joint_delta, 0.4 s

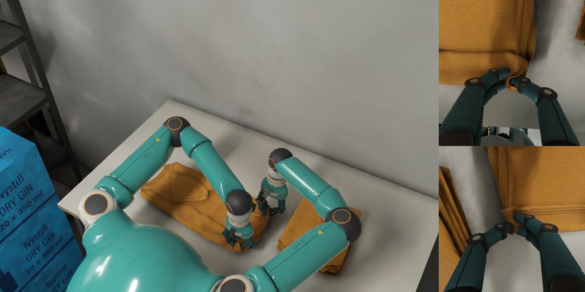R joints 120 51 -83 94 104 -81 -23, 513 -54 32, -9 9 -99, -1 100 9, 0, tips 0 -5 145, 12 10 147, -12 12 145. L joints 130 31 -85 115 -85 84 21, 354 -47 31, 9 8 -99, -1 -100 -8, 1, tips 0 7 145, 12 -10 147, -12 -13 146. Torso joints 351. Camera -362 -589 1327, 55 46 -70, 60 -80 -5

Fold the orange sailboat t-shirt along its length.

R496502499504496503500500t500527482i500474486m500480490 L496496496497494497501499t500481488i500517491m500515493
